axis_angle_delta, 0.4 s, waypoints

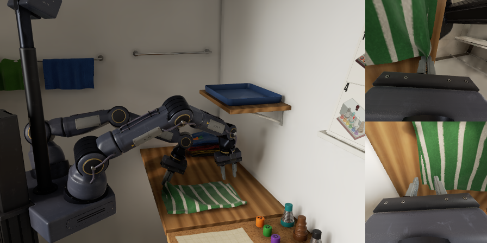R 637 -378 82, 18 3 -98, -83 54 -13, 40. L 459 -146 32, -37 24 -90, -75 49 45, 2. Base. Camera -508 -1202 729, 69 67 -27, 69 -72 -1

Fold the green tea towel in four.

right position: -0.3 -0.4 -0.1; rotation: 1.00 -0.01 0.06 1.1
left position: -0.2 -0.2 -0.8; rotation: 0.66 0.75 0.00 0.6; gripper: 0.0
base: 0.0 0.0 0.0
